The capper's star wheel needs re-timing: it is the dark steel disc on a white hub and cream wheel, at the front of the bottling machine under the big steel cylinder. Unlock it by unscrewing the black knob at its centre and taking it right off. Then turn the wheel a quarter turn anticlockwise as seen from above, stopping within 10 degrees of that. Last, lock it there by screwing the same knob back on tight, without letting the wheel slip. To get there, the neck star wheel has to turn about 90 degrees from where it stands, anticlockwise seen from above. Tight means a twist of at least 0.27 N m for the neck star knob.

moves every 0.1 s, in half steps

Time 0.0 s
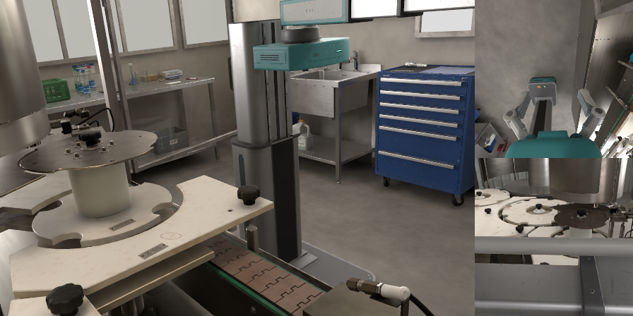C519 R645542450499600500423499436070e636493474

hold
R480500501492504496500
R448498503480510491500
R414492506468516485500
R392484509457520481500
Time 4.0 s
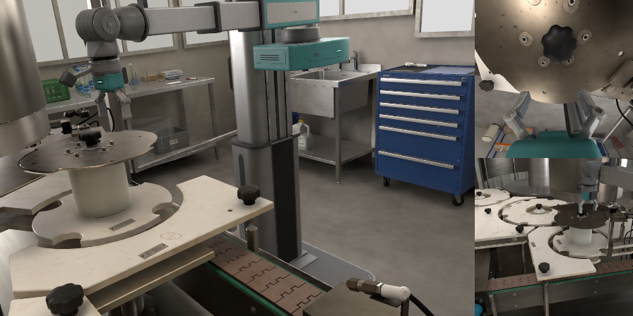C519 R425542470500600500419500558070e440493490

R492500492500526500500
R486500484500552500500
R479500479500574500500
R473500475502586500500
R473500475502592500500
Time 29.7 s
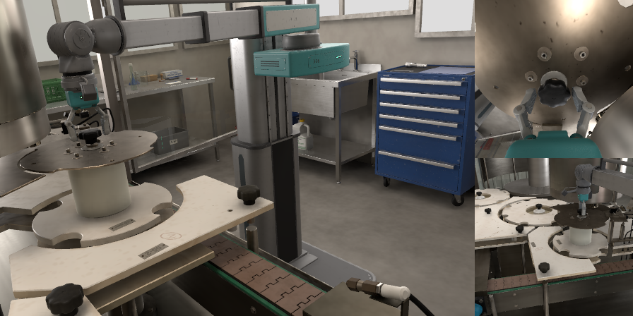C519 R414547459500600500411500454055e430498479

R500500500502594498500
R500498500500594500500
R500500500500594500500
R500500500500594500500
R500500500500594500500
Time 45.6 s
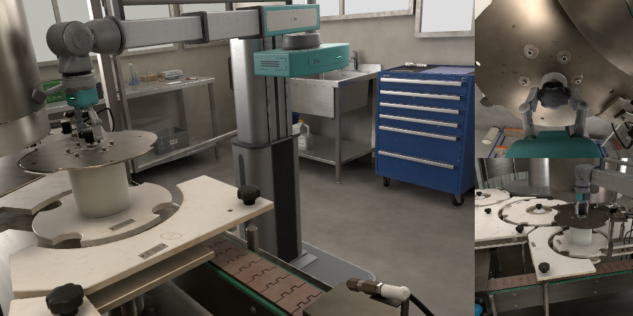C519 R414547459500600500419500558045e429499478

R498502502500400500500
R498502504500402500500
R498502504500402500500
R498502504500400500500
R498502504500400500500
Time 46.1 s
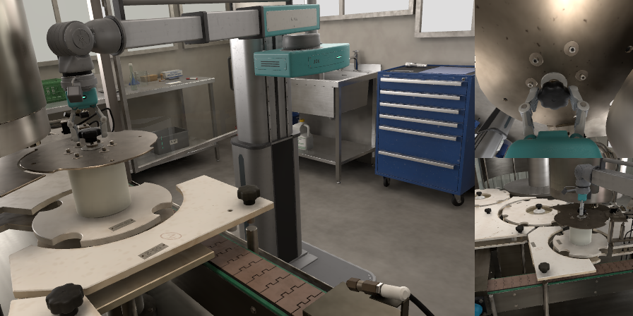C519 R414547459500600499408500462045e429499478

R498502502500402500500
R498502502500402502500
R498502502500428502500
R496502502502468500500
R496502502502490500500
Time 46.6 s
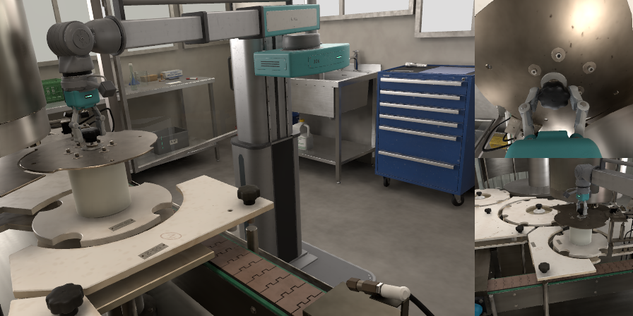C519 R414547459500600500444500417045e429499478

hold
R498502498500500500500
hold
hold
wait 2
R498502500500502500510
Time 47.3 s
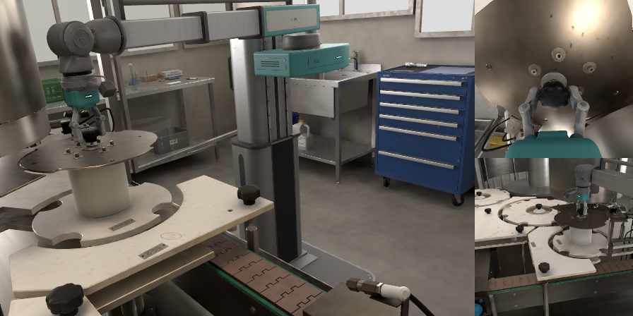C519 R414547459500600499445500417045e429499478

R498502502502512500500
R498500502502544500500
R500498502500576500500
R500498500500590500500
R500500500500594500500
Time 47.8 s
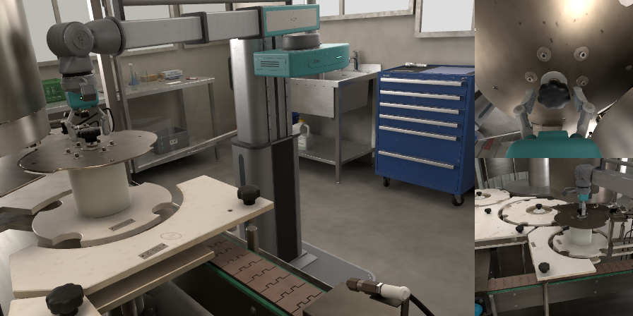C519 R414547459500600500416500446055e429499479

R500500500500594500500
R500498500502594500500
R500500500502594500500
R500500500500594500500
R500500500500594500500
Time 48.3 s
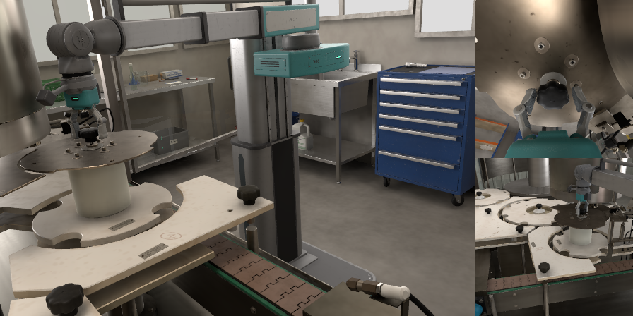C519 R414548459500600500409500541055e429499479

R500500500500594500500
R500500500500594500500
R500500500500594500500
R500500500500594498500
R500500500500594498500
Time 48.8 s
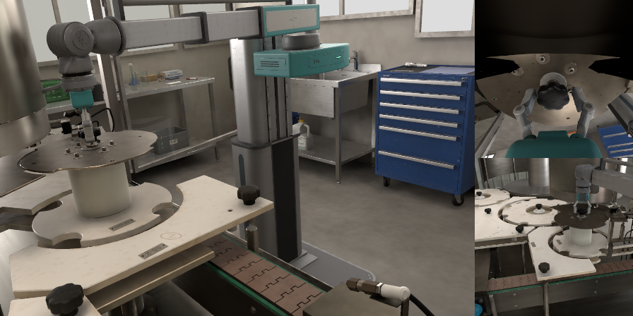C519 R414547459500600500466500594055e429499479

R500500500500594500500
R500500500502594500500
R502500500502594500500
R500500500500594500500
R500500500500594500500
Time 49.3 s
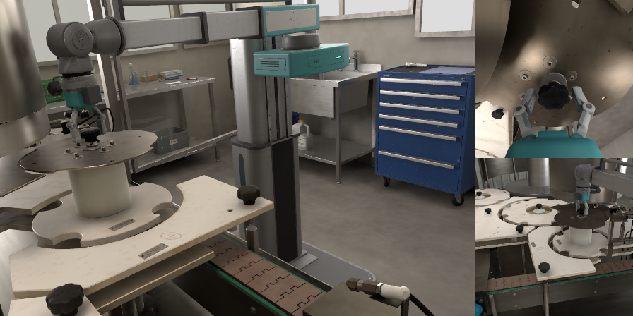C519 R414547459500600500560500580055e429499479

R500500500500594500500
R500500500500594500500
R500500500500594500500
R500500500500594500500
R500500500502592500482
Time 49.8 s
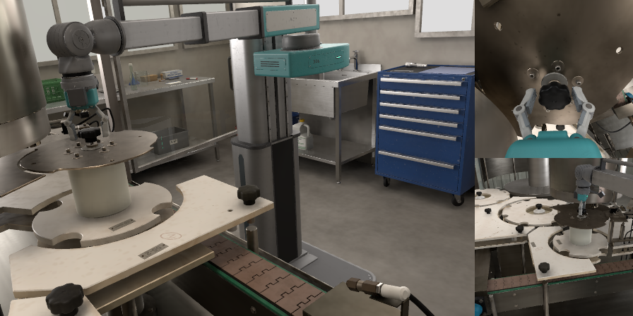C519 R414547459500600500600500503055e429499479

R500500500502564500500
R500500500500528500500
R500500500498478500500
R498500500498432500500
R498500500500408500500
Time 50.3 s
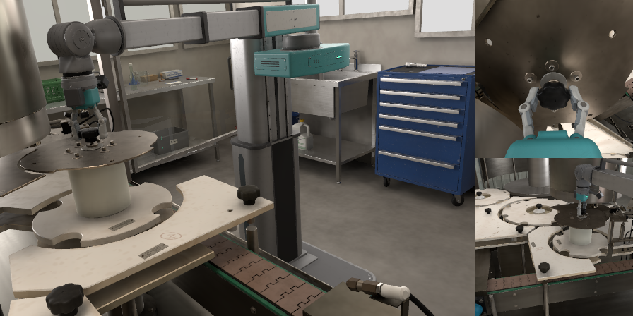C519 R414547459500600500599500489045e429499479

R498500500500402500500
R498500500500402500490
R498500500500402500500
R498500500500402500500
R498502500498402500500
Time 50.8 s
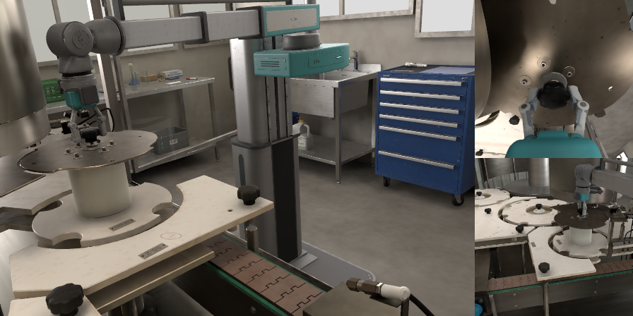C519 R414547459500600500564500577045e429499478

R498502500498402500500
R500502500498402500500
R500502502498402500500
R500502502498402500500
R500502502498402500500
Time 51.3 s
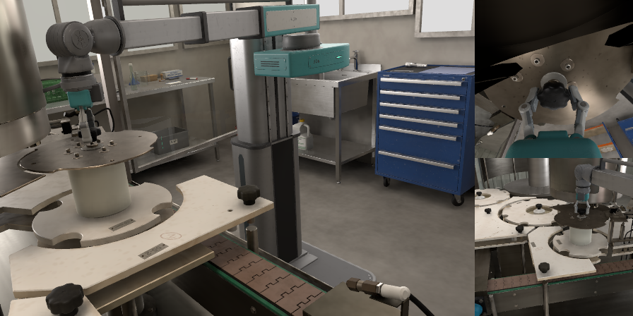C519 R414547459500600500486500599045e429499478

R500502502498402500500
R500502502498404500500
R500502502500402500500
R500502502500402500500
R500502502498402500500
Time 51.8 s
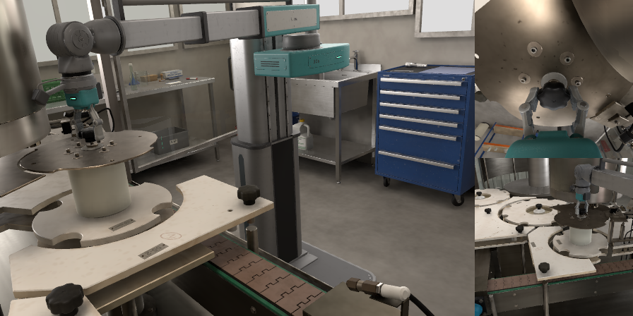C519 R414547459500600500413500550045e429499478

R498502502498402500500
R498502502500402500500
R498502502500402500500
R498502504500402500500
R498502502500404500500
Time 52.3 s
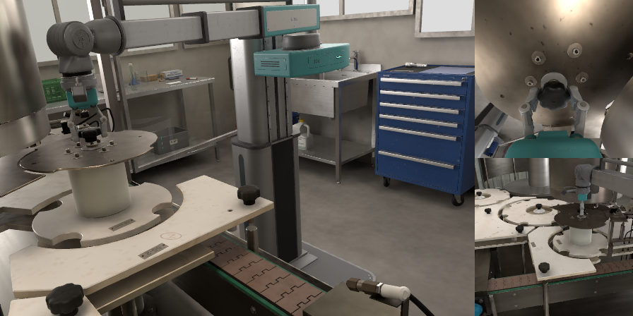C519 R414547459500600500411500454045e429499478

R498502502500402500500
R498502502500426500500
R498502502500466500500
hold
hold
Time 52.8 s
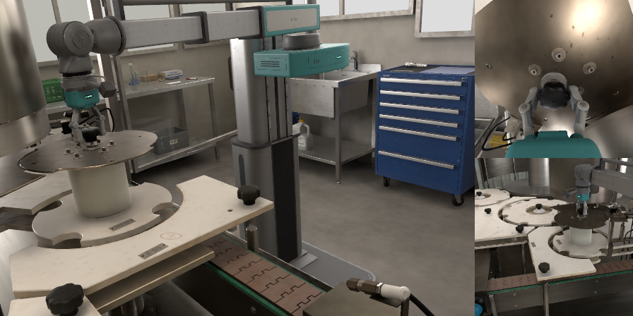C519 R414547459500600500445500417045e429499478

R498502498500500500500
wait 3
R498502500500504500510
R498502502500512500500
R498502502500544500500
R500498502500576500500
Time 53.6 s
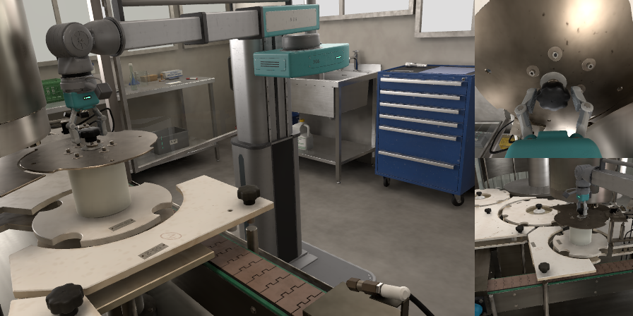C519 R414548459500600500432500426055e429499478

R500498502500592500500
R500500500500594500500
R500500500502594500500
R500498500502594500500
R500500498500596500500
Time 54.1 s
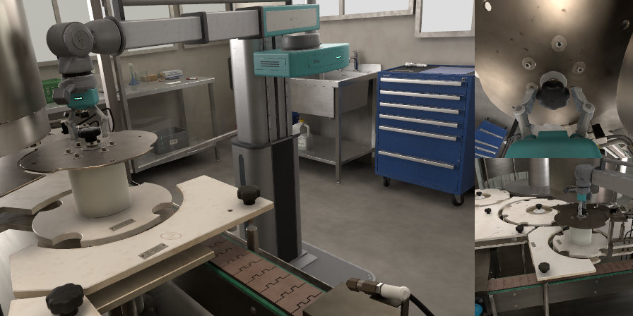C519 R414547459500600500400500506055e429499478

R500500500500594500500
R500500500500594500500
R500500500500596500500
R500500500500594500500
R500500500500594498500
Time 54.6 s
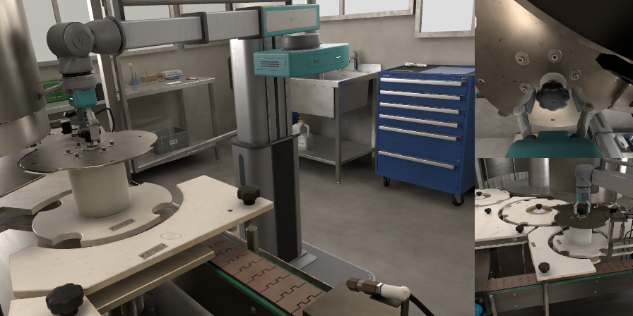C519 R414547459500600500443500582055e429499479

R500500500500594498500
R500500500502596500500
R500500500502594500500
R502500500500594500500
R500500500500596500500
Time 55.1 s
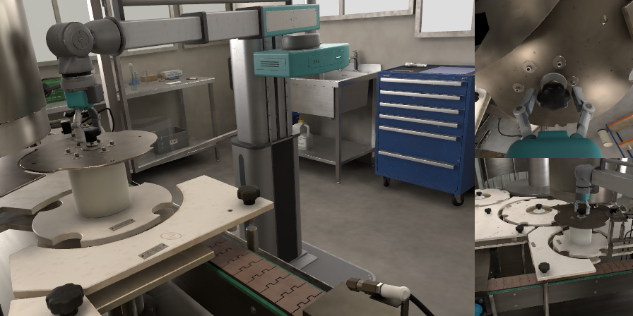C519 R414547459500600500529500596055e429499479

R500500500500594500482
R500500500500570500500
R500500500500536500500
R500500500500488500500
R500500500500440500500
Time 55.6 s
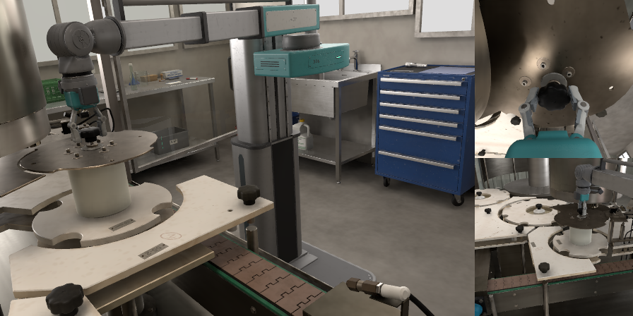C519 R414547459500600500568500573045e429499479

R500500500500412500500
R500500500500406500500
R500500500500404500490
R500500500498404500500
R500500502498404500500
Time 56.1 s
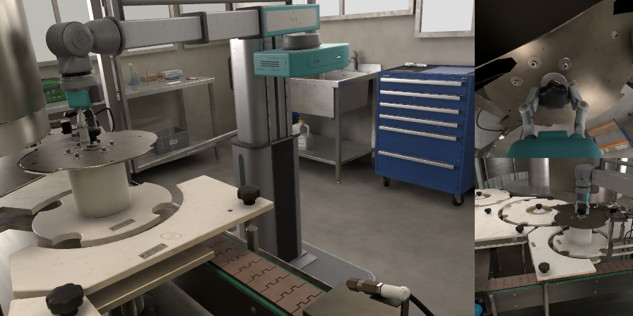C519 R414547459500600500498500600044e429499478

R500500502498404500500
R500500502498404500500
R500500502498404500500
R500500502500404500500
R500500504500404500500
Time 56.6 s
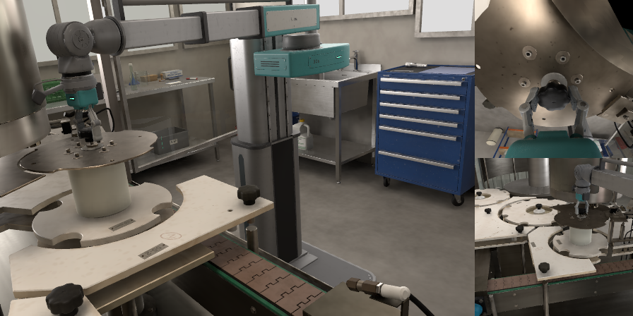C519 R414547458500600500416500554044e429499478

R500500504500404500500
R500500504500404500500
R498500504500404500500
R498500504500404500500
R498502504500406500500
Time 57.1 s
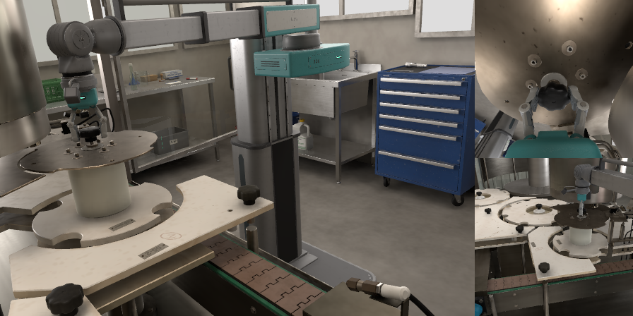C519 R414547458500600500406500467044e429499478

R498502504500406500500
R498502504500404500500
R496502504500432500500
R496502502500472500500
hold
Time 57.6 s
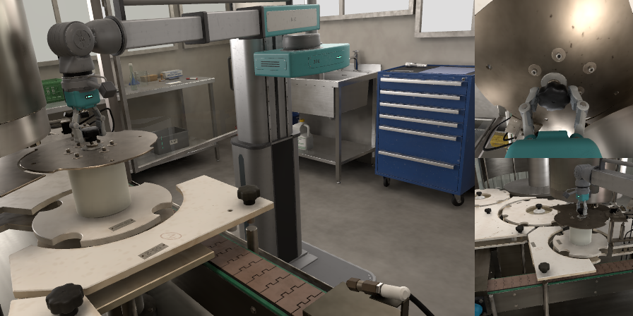C519 R415547459500600500445500417044e430499478

hold
R496500502
hold
R496498502
R496494502
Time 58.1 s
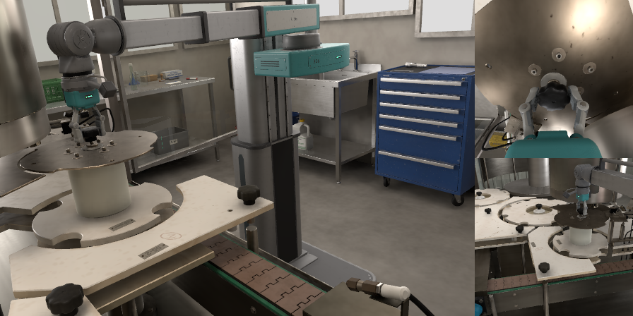C519 R414547458500600500445500417044e430498478

R496492504
R496490504
R500492500
R502494498
hold
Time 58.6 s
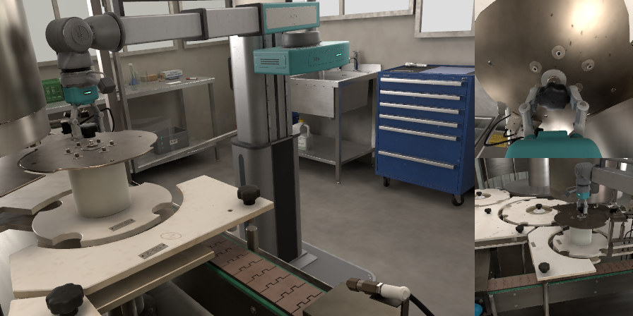C519 R414545459500600500445500417044e430496478

hold
R500500500500504500500
R506500496500526500500
R512500492500550500500
R516500490500570500500
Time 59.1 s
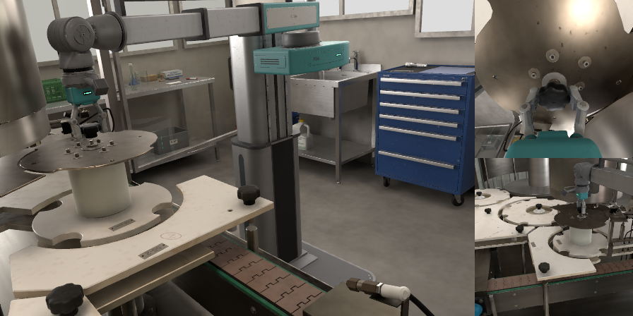C519 R416545458500600500425500434044e431496478

R518500490500584500500
R520500487500588498500
R520500487500588498500
R518500488500588500500
R518500488500590500500
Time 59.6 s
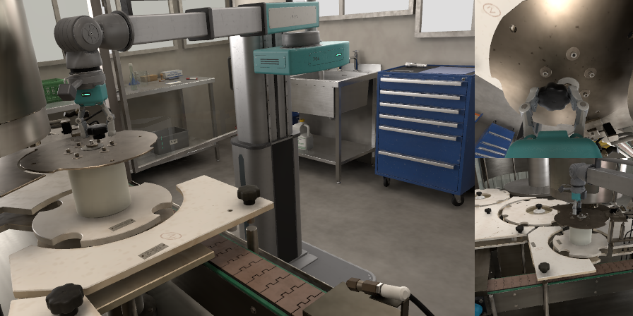C519 R421545454500600500401500512044e435496475

R520500487500590500500
R520500487502588500500
R520500487502590500500
R518500488500590500500
R518500488500590500500
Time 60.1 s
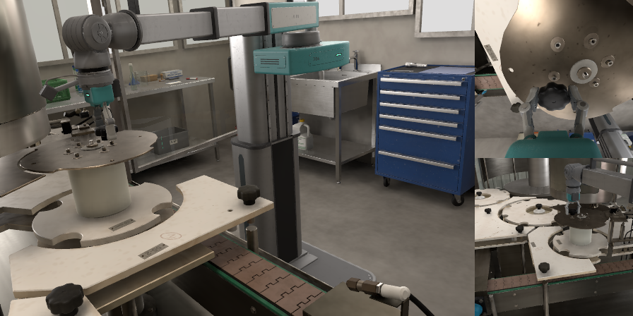C519 R426545451500600500444500583044e440496471

R520500487500588498500
R520500487500588498500
R518500488500590500500
R518500488500590500500
R518500488500588500500
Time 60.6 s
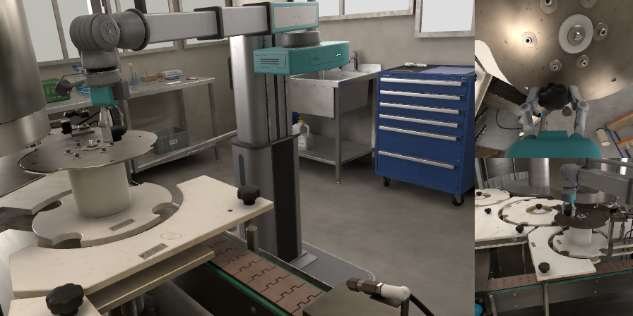C519 R431545447500600500517500599044e444496468

R516500490500574500500
R512500492500558500500
R508500496500534500500
hold
hold
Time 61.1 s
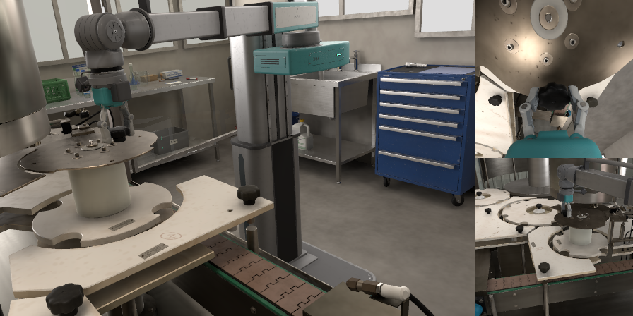C519 R433545446500600500558500582044e447496467

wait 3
R500502500
R500504500
R500506500
R500506500
R500508500
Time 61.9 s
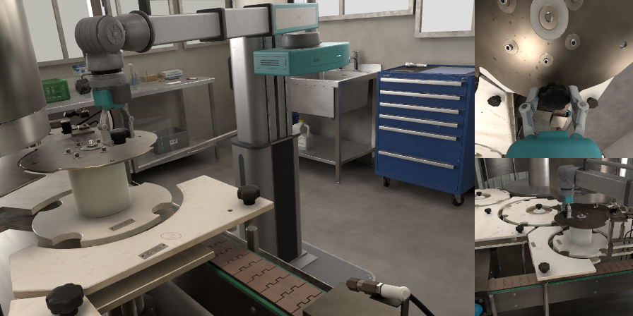C519 R433546446500600500557500582044e447498467

R500508500
R500508500
R500508500
R500510500
R500510500
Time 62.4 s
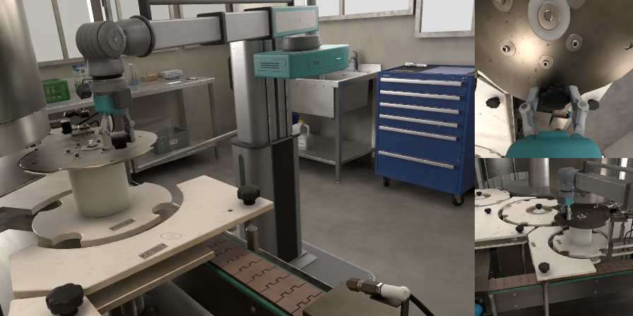C519 R433549446500600500557500582044e447500467

R500508500
R500506500
R500506500
R500506500
R500504500
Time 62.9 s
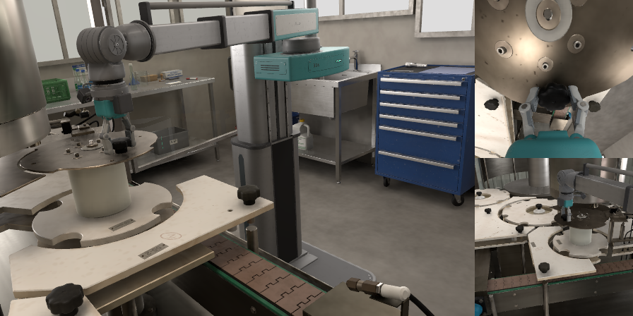C519 R433551445500600500557500582044e447502467

R500502500
R500500500
hold
hold
hold
hold
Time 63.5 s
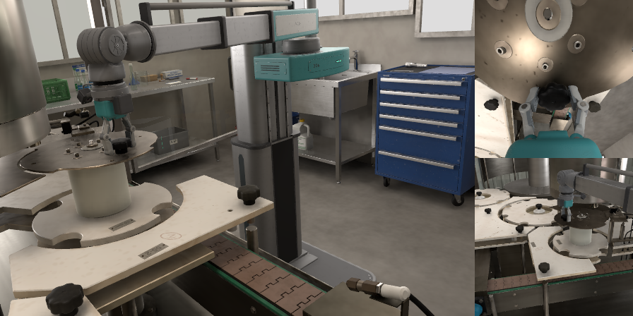C519 R433551445500600500557500582044e447502467

R500500500500500500516
hold
hold
hold
hold
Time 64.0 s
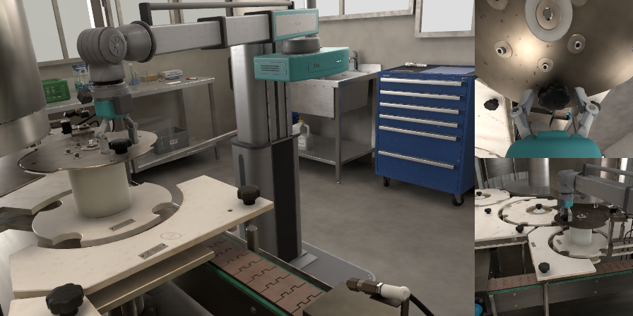C519 R433551445500600500557500582060e447502467

hold
R504498498
R522498485
R543500471
R561500458
R571500454500502504460
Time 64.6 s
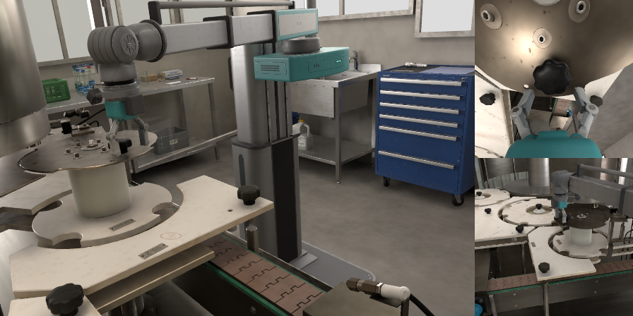C519 R442551440500600500557500582060e454502461

R569498464496512516460
R560496482489522530460
R540488505483528540460
R521480523479532545460
R511472530475532547461
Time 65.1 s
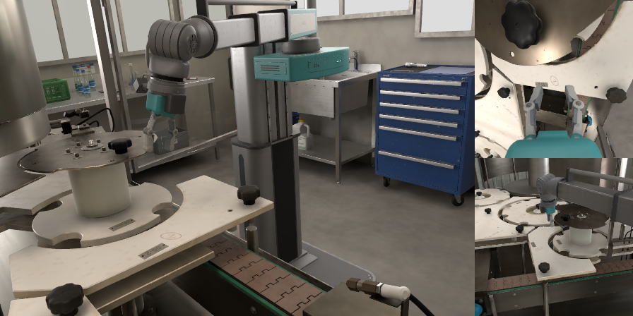C519 R455549437470595492569528567031e480502464

R509462532471532547500
R509454532469530545500
R507446534467528545500
R509440532463526545500
R509438530463522541500
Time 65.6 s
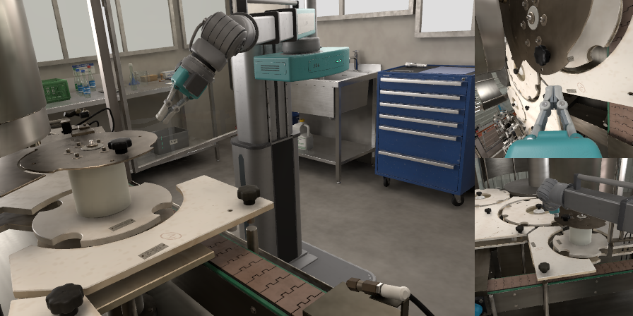C519 R458536446430568480561572532000e500502479

R507446526469516533500
R502458518479510525500
R500478508488506512500
hold
hold
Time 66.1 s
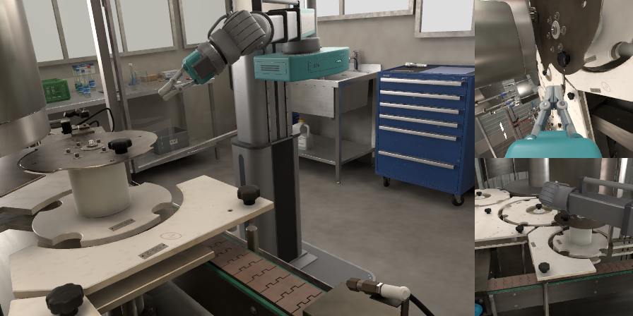C519 R459527450417550476548586513000e507502485

hold
hold
R500506500e500506500
R500514500e500516500
R500524500e502526500
R500534500e500534500
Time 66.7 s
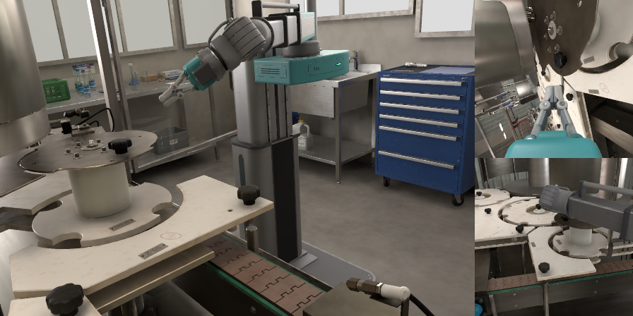C519 R459531450417550477549586513000e507505485

R500544500e500540500
R500552500e498544498
R500556500e498544498
R500550500e498544500
R500550500e500544500
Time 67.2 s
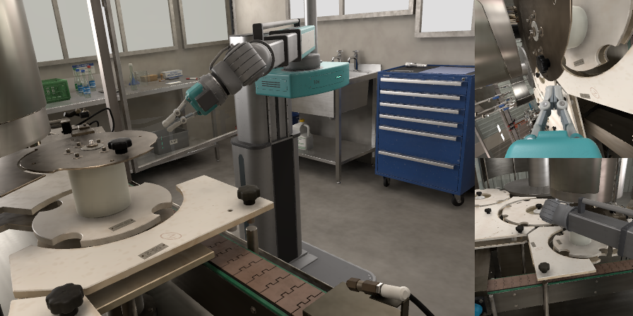C519 R459544450418552477550586514000e507517485

R502548500e500542500
R500550500e500544500
R500550500e500542500
R500550500e500542500
R500548500e500542500
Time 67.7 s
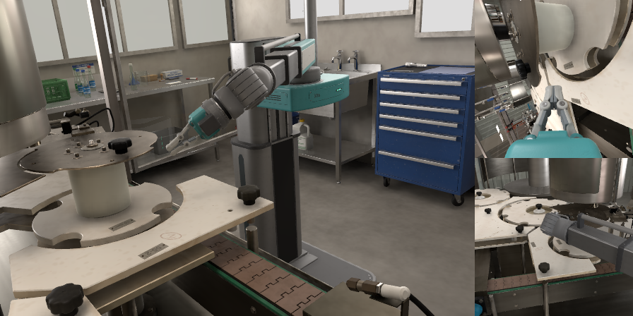C519 R459555450418552477550586514000e507530485

R500548500e500542500
R500550500e500542500
R500550500e500542500
R500550500e500542500
R500550500e500544500
